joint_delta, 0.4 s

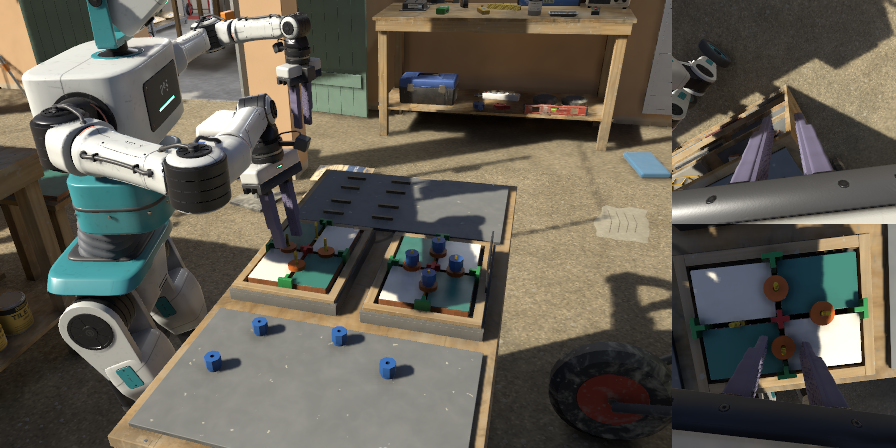R joints 89 35 -90 122 -100 94 117, 390 -125 70, 15 -8 -98, -51 -86 0, 44. L joints 103 82 -94 113 95 -97 -6, 377 411 126, 0 0 -100, 60 80 0, 29. Torso joints 368. Camera 556 -1146 659, -6 87 -48, 100 4 -4

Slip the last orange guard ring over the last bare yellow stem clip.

R558603552481561543371503
